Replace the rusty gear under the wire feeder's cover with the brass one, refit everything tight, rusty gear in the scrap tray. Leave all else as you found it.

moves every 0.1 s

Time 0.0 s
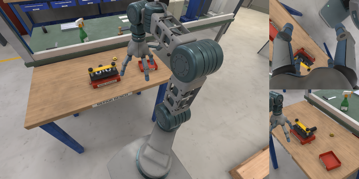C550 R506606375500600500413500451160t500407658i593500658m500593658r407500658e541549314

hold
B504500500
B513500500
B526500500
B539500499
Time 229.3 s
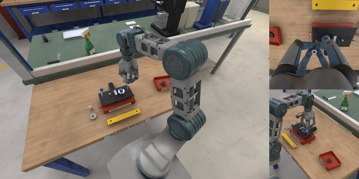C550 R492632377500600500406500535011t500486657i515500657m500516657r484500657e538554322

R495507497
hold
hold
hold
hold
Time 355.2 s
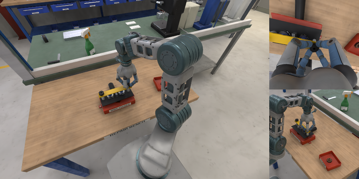C550 R491639376500600500597500475022t500480656i521500656m500521657r479500656e533551323

R500499500500552500500t500522488i467499478m500466478r532499479
R500499500500537500500t500508496i488500494m500488494r512500494
R500499500500518500500t500499500i501500500m500501500r499500500
R500499500500500500500t500497500i503500500m500503500r497500500
R500499500500485500500t500495500i505500500m500505500r495500500
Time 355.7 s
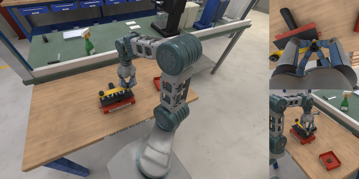C550 R491639376500600500580500440028t500477657i524500657m500524657r476500657e533551323

R500500500500467500500t500491500i508500500m500508500r491500500
R500500500500452500500e504503501
R500500500500446500500r495500501
R501500499500445500500
R500500500500445500500
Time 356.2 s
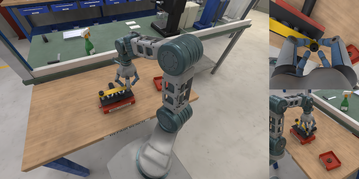C550 R491639376500600500597500525044t500468657i531500657m500531657r468500657e534551323

R500500500500445500500
R500500500500445500500
R500500500500445500500
R500500500500444500500
R500500500499444500500
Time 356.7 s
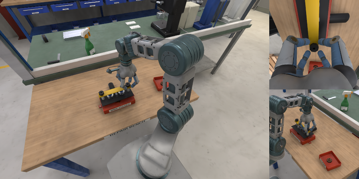C550 R491639376500600500529500596044t500468657i531500657m500531657r468500657e534551323

R500500500499445500500
R500500500500445500500
R500500500500445500500
R500500500500445500500
R500500500500445500500
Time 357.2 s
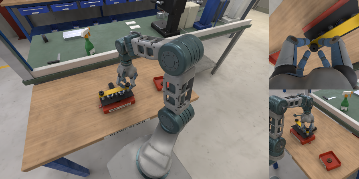C550 R491639376500600500442500582044t500468657i531500657m500531657r468500657e534552324

R500499500500445500500
R500499500500445500500e503503501
R499500500500445500500
R501501499500445500500
R500500500500445500500
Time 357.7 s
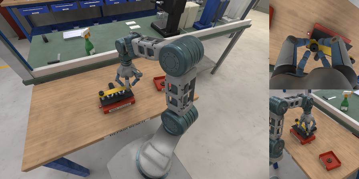C550 R491639376500600500401500484044t500468657i531500657m500531657r468500657e535552324

R499500500500445500500
R500500500500445500500
R500500500501445500500
R500500500501445500500t500504500i496500500m500496500r505500500
R500500500500445500500
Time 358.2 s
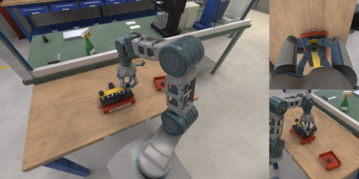C550 R491639376500600500462500408041t500470657i530500657m500530657r470500658e535552324

R500500500500448500500m500496500r505500500
R500500500500464500500t500504500i496500500m500496500r505500500
R500499500500481500500i496500500m500496500r505500500
R500500500500493500500t500504500i496500500m500496500r505500500
R500500500500498500500t500504500i496500500m500496500r505500500
